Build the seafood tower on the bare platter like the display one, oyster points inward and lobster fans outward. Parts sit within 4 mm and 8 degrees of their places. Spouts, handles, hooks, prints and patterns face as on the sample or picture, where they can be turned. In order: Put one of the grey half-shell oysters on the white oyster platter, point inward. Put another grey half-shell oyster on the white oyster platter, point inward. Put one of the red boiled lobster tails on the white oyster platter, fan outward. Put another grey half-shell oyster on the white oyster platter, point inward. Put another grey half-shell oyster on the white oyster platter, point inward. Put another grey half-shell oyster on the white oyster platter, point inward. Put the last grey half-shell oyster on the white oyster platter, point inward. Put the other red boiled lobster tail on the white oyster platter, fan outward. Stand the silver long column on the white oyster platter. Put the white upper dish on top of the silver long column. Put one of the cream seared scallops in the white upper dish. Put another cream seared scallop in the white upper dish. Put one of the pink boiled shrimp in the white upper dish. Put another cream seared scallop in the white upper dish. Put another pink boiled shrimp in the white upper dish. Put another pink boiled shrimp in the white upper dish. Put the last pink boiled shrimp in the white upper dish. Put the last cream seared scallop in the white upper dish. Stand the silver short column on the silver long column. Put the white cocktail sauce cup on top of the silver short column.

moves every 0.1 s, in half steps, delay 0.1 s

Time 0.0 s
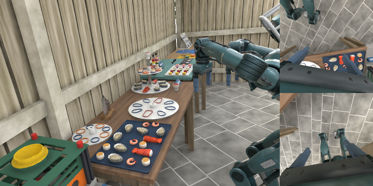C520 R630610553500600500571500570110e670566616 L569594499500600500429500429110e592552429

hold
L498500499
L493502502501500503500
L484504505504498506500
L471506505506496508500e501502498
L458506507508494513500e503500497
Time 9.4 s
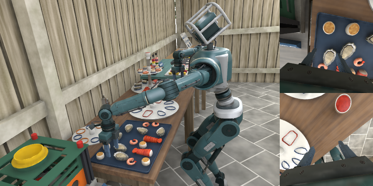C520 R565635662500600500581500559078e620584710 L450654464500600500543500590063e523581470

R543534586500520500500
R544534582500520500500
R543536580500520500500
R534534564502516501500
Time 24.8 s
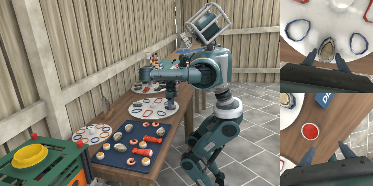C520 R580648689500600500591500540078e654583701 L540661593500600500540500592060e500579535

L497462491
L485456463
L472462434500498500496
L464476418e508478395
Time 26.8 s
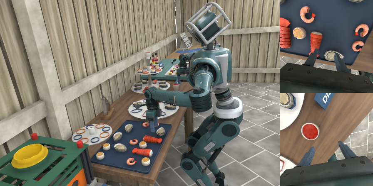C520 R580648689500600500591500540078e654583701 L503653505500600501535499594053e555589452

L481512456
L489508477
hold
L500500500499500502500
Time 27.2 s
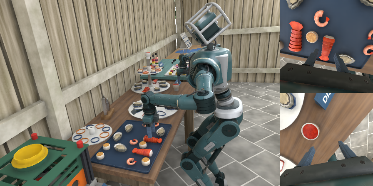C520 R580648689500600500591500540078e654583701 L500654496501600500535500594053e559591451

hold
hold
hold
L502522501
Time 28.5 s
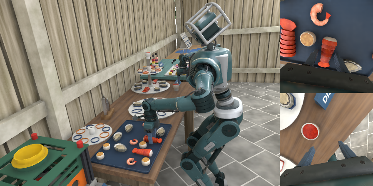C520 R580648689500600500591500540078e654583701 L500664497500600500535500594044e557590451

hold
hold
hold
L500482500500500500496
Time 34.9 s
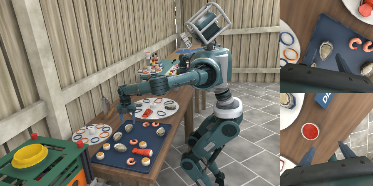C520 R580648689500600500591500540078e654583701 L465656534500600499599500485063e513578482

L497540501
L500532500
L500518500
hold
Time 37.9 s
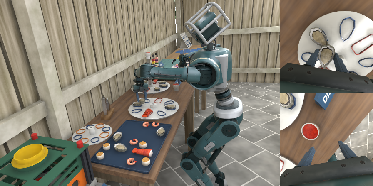C520 R580647689500600500591500540078e654583701 L489651619501600500596500526048e504577551

L528504594502486501500
L522508575500490500500
L513510551500494500500
L504506525
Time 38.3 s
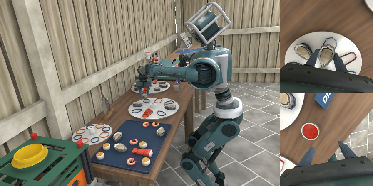C520 R580648689500600500591500540078e654583701 L494653638501600500594499535048e512582567

L502502507501498503500
L500500500
hold
hold
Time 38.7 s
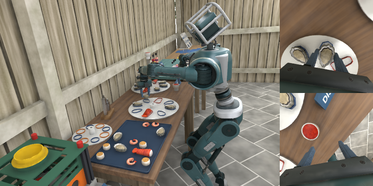C520 R580648689500600500591500540078e654583701 L494653640500600500593500536048e512582568

hold
L501518498500502500500
L501536498
L500536500
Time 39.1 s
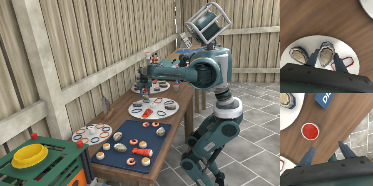C520 R580648689500600500591500540078e654583701 L494656639500600500593500535048e512583568

L500524500
L502512501
L500506500500500500512
L500502500
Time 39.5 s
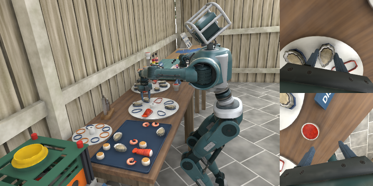C520 R580648689500600500591500540078e654583701 L494661639500600500593500535052e513586569

hold
hold
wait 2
L501480498
L501460490500502500500
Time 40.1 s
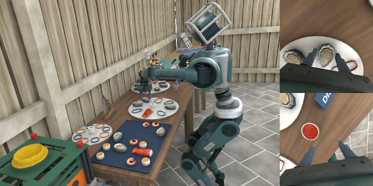C520 R580648689500600500591500540078e654583701 L495660639500600500594500535060e512585568

L505454460500506500500
L509462427500510500503
L513476405500512500500
L515492398499514497500
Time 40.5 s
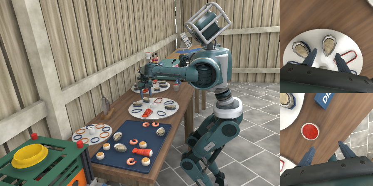C520 R580648689500600500591500540078e654583701 L496651628499600500595501530063e505577553

L515500398499514497500
L513502397498514499500
L513502397498514499500e490480404
L513502397498514499500e496482404
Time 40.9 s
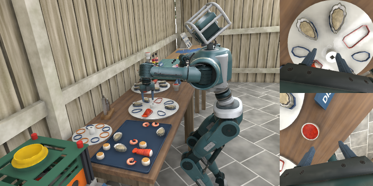C520 R580648689500600500591500540078e654583701 L499651606499600500598500520063e501572531

L515502398501514498500e503488404
L515502398501514498500
L513500397498514499500
L515500399498514499500
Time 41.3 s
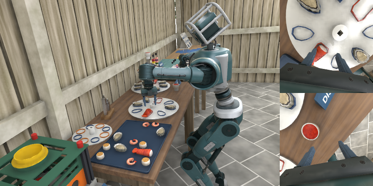C520 R580648689500600500591500540078e654583701 L502651586500600501599500510063e502571514

L515502399498514499500
L513502397498514499500
L515502399500514500500
L515502399500514500500
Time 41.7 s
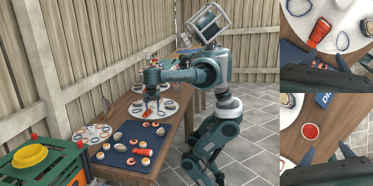C520 R580648689500600500591500540078e654583701 L506651560500600500600500498063e512573486

L515502399498514499500e568518404
L513502399498514499500
L514504401500514500500
L513504399500514500500
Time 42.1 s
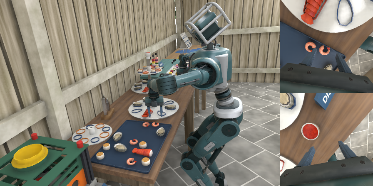C520 R580648689500600500591500540078e654583701 L509652538500600501599500487063e530579464

L513506399498514499500
L513508405498512499500
L509510427497510501500
L506512451497506501500
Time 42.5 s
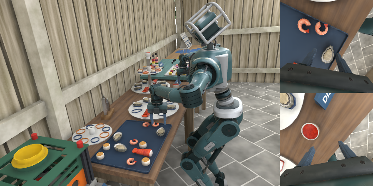C520 R580648689500600500591500540078e654583701 L512653516500600501597500478063e553588452

L503508473498504499500
hold
L498500499500500500500
hold
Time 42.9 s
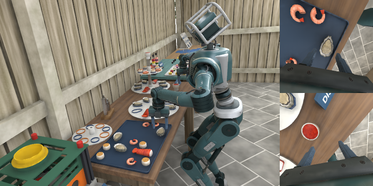C520 R580648689500600500592500540078e654583701 L513654512500600500597500475063e556590451

L500500500
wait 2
L500520500
L500538500
L502540501
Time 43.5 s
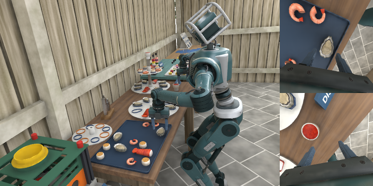C520 R580648689500600500591500540078e654583701 L513659511500600500597500475063e555589451

L500530500
L500518500
hold
hold
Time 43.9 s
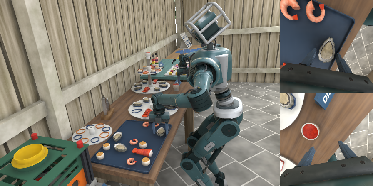C520 R580648689500600500591500540078e654583701 L513663511500600500597500475063e554588452

L500500500500500500484
hold
hold
hold
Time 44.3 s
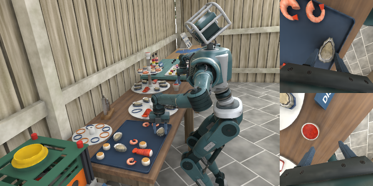C520 R580648689500600500591500540078e654583701 L513663511500600500597500475049e554588452

hold
hold
L502484507500500500496
L503468516500496500500
L504460544500486500500
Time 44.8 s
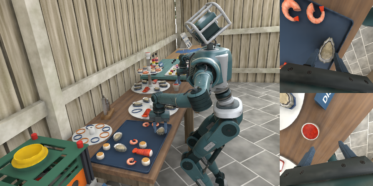C520 R580648689500600500591500540078e654583701 L513661513500600500597500475049e554588452

L508458572500478500505
L512466590500474500500
L514480597501472498500
L515488602501470498500
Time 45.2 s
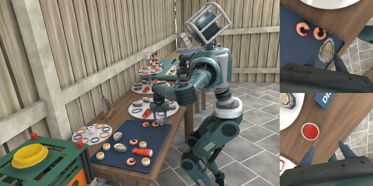C520 R580648689500600500592500540078e654583701 L515653532500600500600500495048e534582461

L512492603500468500500
L512494603502468501500
L512496603502470501500
L513500601501470498500
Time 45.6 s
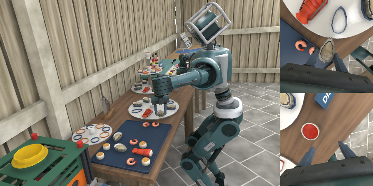C520 R580648689500600500591500540078e654583701 L518651555500600499598500518048e513577483

L512502597501470498500e445492608
L511508575502476501500e464496583
L506510551502486501500
L503508524502492501500
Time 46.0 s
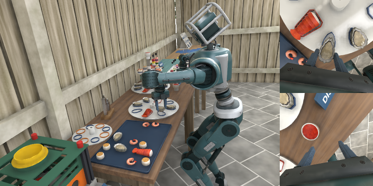C520 R580648689500600500591500540078e654583701 L520653572500600500594500535048e504576502

L499502508
L499500502500500500500
hold
hold
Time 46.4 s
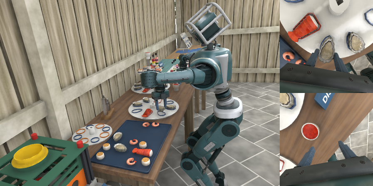C520 R580648689500600500591500540078e654583701 L520653573500600500593500536048e503577503

L500518500500502500500
L500536500
L502534501500502500500
L500524500
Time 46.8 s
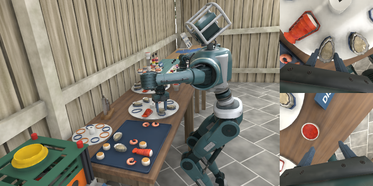C520 R580648689500600500591500540078e654583701 L520659573500600500594500535048e503580504

L500512500
L500506500500500500512
hold
hold
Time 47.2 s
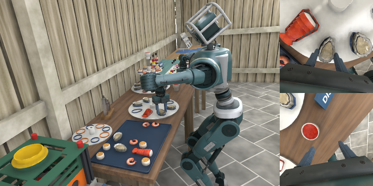C520 R580648689500600500591500540078e654583701 L520661573500600500594500535058e502581505

hold
hold
hold
L496482492500498500500
L487466481500496500500
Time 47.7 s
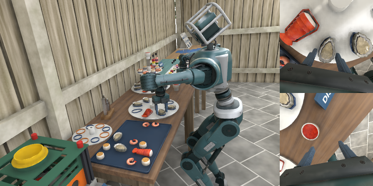C520 R580648689500600500592500540078e654583701 L520660573500600500594500535060e502581505

L466468455500492500500
L449478432500488500503e535484415
L441490419500486500500
L439496418500484500500
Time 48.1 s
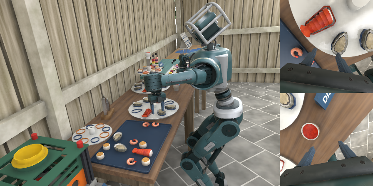C520 R580647689500600500591500540078e654583701 L510654559500600500590500543063e510577487

L437498416500484500500
L437496416500484500500
L437496418497484501500
L437498418497484501500
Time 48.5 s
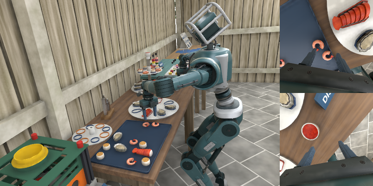C520 R580648689500600500591500540078e654583701 L498653543500600501585499553063e519579475

L439498417500484500500
L437498416500484500500
L437498416499484502500
L439498418499484502500e522500484
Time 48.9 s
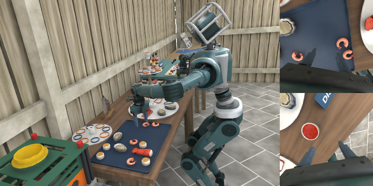C520 R580648689500600500591500540078e654583701 L483653521500600500577500564063e529582464

L439498418500484500500e514496490
L435498415498484499500
L437500416498484499500
L437500416499484502500
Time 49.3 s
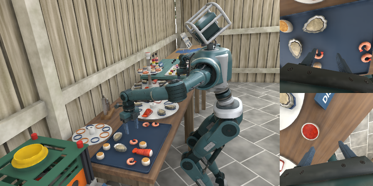C520 R580648689500600500591500540078e654583701 L469652503501600500568499573063e531581463

L439502418499486502500
L442506422499486502500
L453508440497488501500
L467510460498492499500
